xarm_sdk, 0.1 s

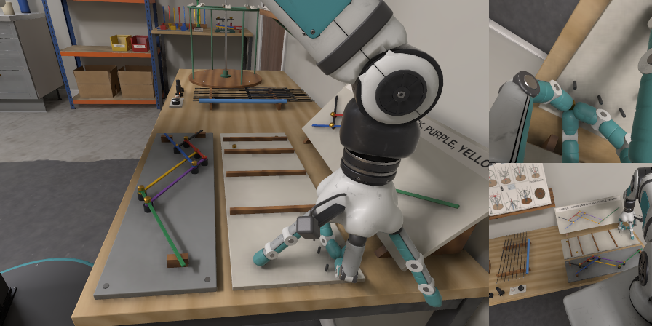R 652 -366 3, 0 0 -100, 54 84 0, 6, tips 0 -11 133, 109 -35 133, 7 8 133, -7 9 133, -107 -35 134. Camera 425 -589 320, 29 82 -49, 95 -31 4
arm.set_servo_cartesian([651.9, -366.4, 2.7, -179.9, 0.0, 147.6])
arm.set_gripper_position(31)
arm.move_thumb(0.0, -10.5, 132.6)
arm.move_index(108.8, -35.1, 133.0)
arm.move_middle(6.8, 8.3, 132.7)
arm.move_ring(-7.0, 8.8, 133.0)
arm.move_little(-107.3, -34.7, 134.1)

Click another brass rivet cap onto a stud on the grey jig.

arm.set_servo_cartesian([651.8, -366.3, 2.2, -179.9, 0.0, 147.6])
arm.set_gripper_position(0)
arm.move_thumb(0.0, -7.7, 131.1)
arm.move_index(107.9, -34.9, 134.1)
arm.move_middle(4.9, 6.5, 131.1)
arm.move_ring(-5.0, 6.2, 131.3)
arm.move_little(-104.2, -34.2, 136.3)
